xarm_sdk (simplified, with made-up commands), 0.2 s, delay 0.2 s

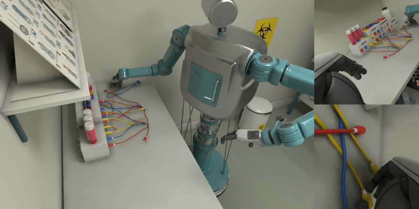R 249 -678 0, -46 -27 -85, 51 -86 0, 7, tips 17 30 106, 18 61 108, 6 44 74. L 292 327 250, -18 -34 -92, -64 75 -15, 96, tips 15 12 123, 21 -106 124, 4 -106 125. Base. Camera 957 577 978, -51 -58 -64, -75 66 0
right.set_servo_cartesian([249.2, -677.7, -0.2, -179.9, 31.9, 30.8])
right.set_gripper_position(65)
right.move_thumb(17.4, 30.3, 106.5)
right.move_index(17.9, 61.4, 107.6)
right.move_middle(6.3, 43.7, 74.1)
left.set_servo_cartesian([291.8, 327.4, 250.2, -170.8, -20.5, -143.0])
left.set_gripper_position(850)
left.move_thumb(15.2, 12.0, 123.1)
left.move_index(21.2, -105.7, 124.2)
left.move_middle(4.1, -106.2, 125.3)
base.move(0.0, 0.0, 0.0)

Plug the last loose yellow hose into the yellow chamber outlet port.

right.set_servo_cartesian([249.0, -677.5, 5.0, -179.8, 32.0, 30.9])
right.set_gripper_position(29)
right.move_thumb(17.4, 31.0, 106.6)
right.move_index(18.2, 57.9, 107.6)
right.move_middle(6.3, 43.7, 74.7)
left.set_servo_cartesian([291.7, 327.3, 250.0, -170.8, -20.5, -143.0])
